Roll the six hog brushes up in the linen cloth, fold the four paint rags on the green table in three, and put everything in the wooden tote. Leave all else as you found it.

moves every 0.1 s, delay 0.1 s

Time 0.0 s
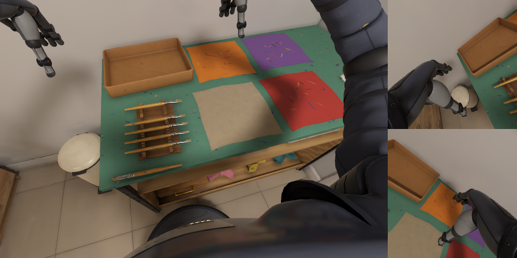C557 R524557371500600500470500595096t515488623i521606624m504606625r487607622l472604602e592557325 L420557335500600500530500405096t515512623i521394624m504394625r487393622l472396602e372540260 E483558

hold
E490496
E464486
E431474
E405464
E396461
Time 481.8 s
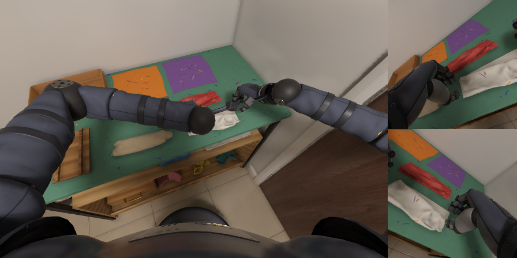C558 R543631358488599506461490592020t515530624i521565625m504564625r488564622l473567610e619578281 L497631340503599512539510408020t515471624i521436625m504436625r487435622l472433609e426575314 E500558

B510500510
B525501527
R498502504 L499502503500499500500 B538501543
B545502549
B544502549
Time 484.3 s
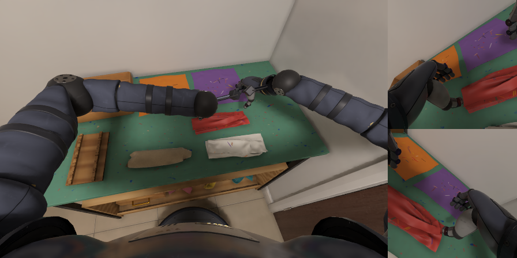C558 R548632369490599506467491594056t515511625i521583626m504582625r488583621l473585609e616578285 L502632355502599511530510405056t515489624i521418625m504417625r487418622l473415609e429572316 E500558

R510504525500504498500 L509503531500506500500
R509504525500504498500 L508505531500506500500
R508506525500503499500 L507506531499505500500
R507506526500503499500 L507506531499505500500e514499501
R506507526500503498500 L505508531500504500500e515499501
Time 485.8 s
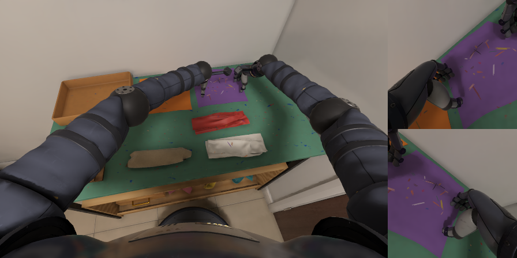C558 R554649407496600501478498598057t515511625i521583626m504582625r488583621l473585609e580583309 L507649399503600503511502401057t515489624i521418625m504417625r488417622l472414609e461579312 E500558

R500510500 L501510500
R499507500 L500506500
R500503500
hold
Rt501500500
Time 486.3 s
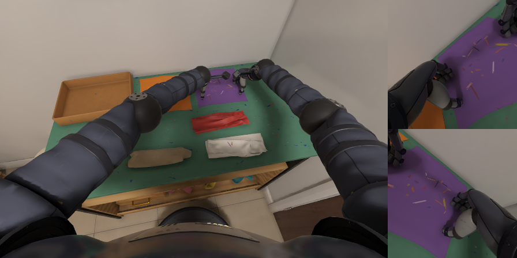C558 R554654409496600502478498598057t514511624i521583626m504582625r488583621l473585609e576584310 L507654401504600503511502401057t515489624i521418625m504417625r488417622l472414609e467580310 E500558

Rt501502500i500499500m500499500r500499500l500498500 Lt500499500i500501500m500501500r500501500l500501500
R501503499t501511500i500491500m500491500r500491500l500490500 L500503499499500501500t500490500i500509500m500509500r500509500l500509500
R501503498499500500500t501513500i500488500m500488500r500488500l500487500 Lt500488500i500512500m500512500r500512500l500512500
R501503498i500488500m500488500r500488500l500489500 L500502498499500500500t500488500i500512500m500512500r500512500l500512500
R500503498t501508499i500497499m500499499r500495500l500496500 L500503498t500489500i500505500m500505500r500506500l500505500
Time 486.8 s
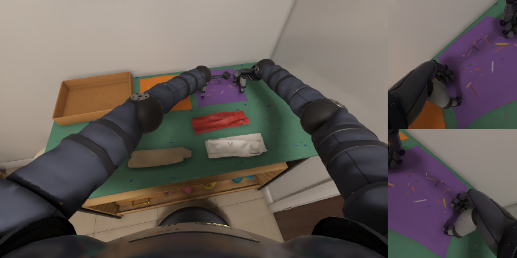C558 R554654408496600500478499598043t515516625i521574626m504574625r488574621l473574609e577584310 L507654400503600502511501401042t515484625i521427625m504426625r488426622l472424609e469580310 E500558

R500503498t501521496i500491498m500495499r500495500l500497500 L499503499t500497500i500503500m500504500r500504500l500503500
R501503497t503532490i499485496m500492497r500496500l500497500 L500503497t500496500
Rt503532490i499485496 L500503497t501493499i500503500m500502500r500505500l500506500
R501501498t502520492i499488497m500491498r500495500l500495500 L499503497t502482496i499510498m500505499r500505500
R501500497t500503500i500496500m500494500r500494500l500494500 L499503496t503471491i499515496m500509497r500505500l500505500
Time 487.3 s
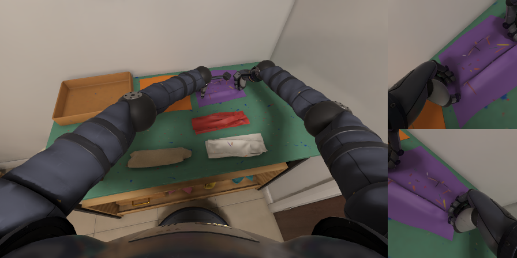C558 R554655406496600501478499598000t517548616i520557622m504565623r488567621l473569609e579585308 L508654398503600501511501401031t515476624i521432625m504429626r488433622l472431609e464580311 E500558

R501500497t499493504i500499501m500497501r500494500l500494500 L500503496t502478493r500504500l500504500
R501501497t499491505i500500501m500498501r500495500l500494500 L500502497t500493498i500504499m500507499r500504500l500504500
Rt499490505m500499501r500495500l500495500 Lt499505503i500500501m500502501r500504500l501504500
Rt499492504i500501501 L500500499t499508503i500499501r500504500l501504500
R501501500t499494502r500497500l500497500 Lt499508503
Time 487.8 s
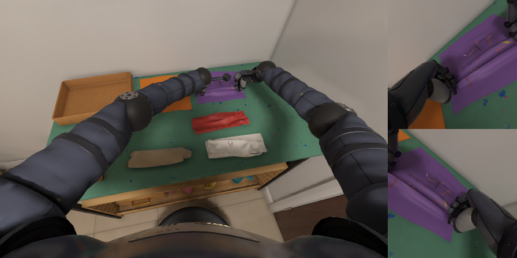C558 R555655405496600501478498598003t516541621i520557623m504561624r488559621l472561609e582585307 L508655397503600501511501401001t516456620i520442623m504438624r488439622l472437609e462581311 E500558

Rt500495502i501502502 Lt499507502i501499501m500501501r500503500l500503500
Rr500498500 Li501499501
Rt500497501m500499501 Lt500504502i500499501
Ri500501500l500499500 Ll500501500
Rm500498500r500499500l500498500 Lr500501500
Rt500507498i500496499m500496499r500499500 Lt501493498i500505499m500504499l500502500
Rt502518494i499491497m500493498 Lt502482493i500511496m500507498r500502500
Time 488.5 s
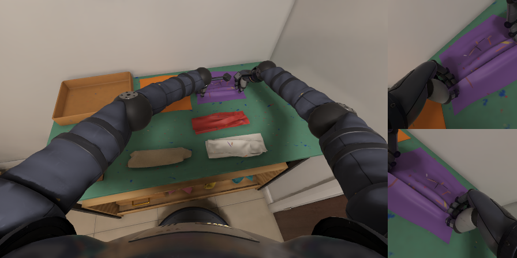C558 R555654405496600501478498598011t515533624i521558625m504561625r488555621l472557609e582585307 L508654397503600502511501401013t515467624i521441625m504437625r488443622l473441609e461581312 E500558

Rt503528488i499486495m500491497 Lt503471487i500516494m500510497
Rt503524489i499487495m500492497r500499500
Rm501492497l500499500 Li499512495r500501500l500501500
Ri499485494r500498500l500498500 Li498514495m500504499r500502500l500502500
Rt503521489m501492497r500498500 Lt502480490m501505498
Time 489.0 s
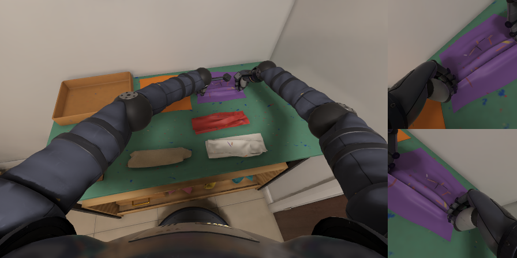C558 R555654405496600501478498598000t516544621i521556625m504556624r488554621l472556609e582585307 L508655397503600501511501401000t516456621i522445624m504445623r488445622l472443609e461581312 E500558

Rt503522489i499484493m500491497r500498500l500498500 Lt503479490i498515494r500502500l500502500
Rr500498500 Li498515494m500505499r500502500l500502500
Lt503478490i499516494l500502500
Rt503523489i499483493m501491496r500498500l501499500 Li499517493r500502500l500502500
Lt504477489i499518493m501506498r500502500l500502500
Rl500499500 Lr500502500l500502500
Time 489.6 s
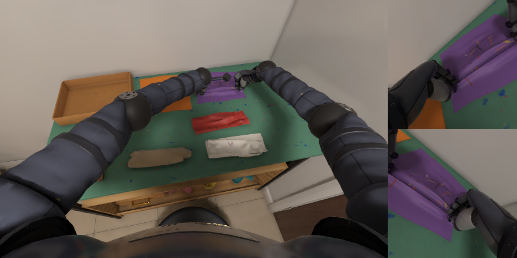C558 R555654406496600501478498598000t515544621i521556625m504555625r488551622l472553609e582585308 L508654397503600501511501401000t516456621i522445625m504447624r488448622l472447609e461581312 E500558

Ri500482493l500499500 Lt504477488
Rl500499500 Lt504476488i499519492m500506497r500502499l500501500
R500502500t503523488m500490496e501497501 L500501500
R500500500t503523488r500499500l500499500 L500500500m500507497l500501500
R500498500m501490496 L501498501r500501500
R500497500t504523488l500499500 L500496501t502477488i492517492
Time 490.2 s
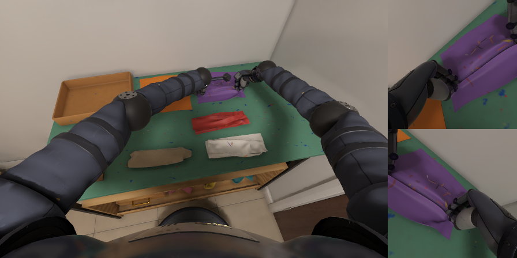C558 R555654405496600501478498598000t515546621i524552625m503555625r488550622l472552609e582584308 L508654397503600501511501401000t517454622i527447626m503448624r488452621l472449609e461581312 E500558

R500495500i495485493m501490495r500499500l500499500 L500494500m501507497l501501500
R500494499 L500493499t502477488i492516493
R500492499 L500492498
R501491498i502483493 L500492498
R502491497t506521489 L500491498r500501500
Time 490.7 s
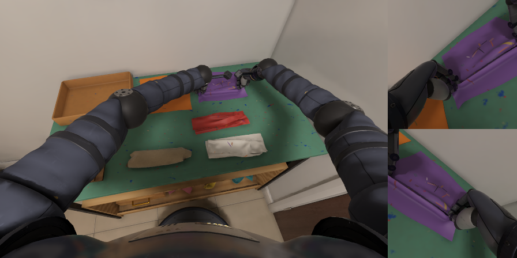C558 R555651405496600501478499598000t513548621i517553625m502555626r488548622l472550609e584583307 L508651397503600501511501401000t518453621i529448625m504448625r488452621l473450609e458580313 E500558

R502490496r500499500 L500490496
R501491497l500499500 L500491496
Ri503482492
hold
Lt502477488
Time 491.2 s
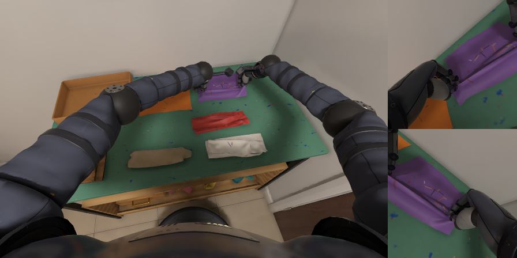C558 R555647403496600501478498598000t513548621i518554626m502555626r488548622l472550609e588582306 L508647395503600501511501401000t518453621i529448626m504448625r488453621l473450609e454578314 E500558

L500500500
Rm502489495 Lm501508496l500501500
Li491517493
hold
R500499500t505520489 Li493519492
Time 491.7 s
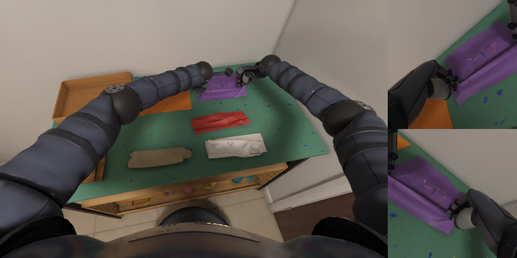C558 R555647403496600501478499598000t514549620i522552625m502554626r488547622l472549609e588582306 L508647395503600501511501401000t516453621i526447626m504448625r488453621l473451609e454578314 E500558

R501497498 L499497499t505478488i501522490
R502494497501500500500 L499494497501499500500
R502491495 L501491494t504478488i497522490
R502489493501500500500 L500489492501500501500
R502488491 L501488491e488492503
